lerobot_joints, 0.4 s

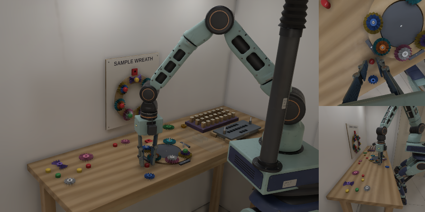R joints -50 40 7 107 -8 34 62, 294 396 809, -1 0 -100, 2 -100 0, 32. Torso joints 329. Base. Camera -856 788 1490, 88 -33 -35, -33 -94 5
{"j1.pos": -50.4, "j2.pos": 39.5, "j3.pos": 7.3, "j4.pos": 106.8, "j5.pos": -7.8, "j6.pos": 34.5, "j7.pos": 61.6, "grip.pos": 23, "t1.pos": 328.6, "forward.pos": 0.0, "left.pos": 0.0, "turn_left.pos": 0.0}

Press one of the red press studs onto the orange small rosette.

{"j1.pos": -50.5, "j2.pos": 39.9, "j3.pos": 7.2, "j4.pos": 106.9, "j5.pos": -7.9, "j6.pos": 33.8, "j7.pos": 61.6, "grip.pos": 23, "t1.pos": 328.6, "forward.pos": 0.0, "left.pos": 0.0, "turn_left.pos": 0.0}
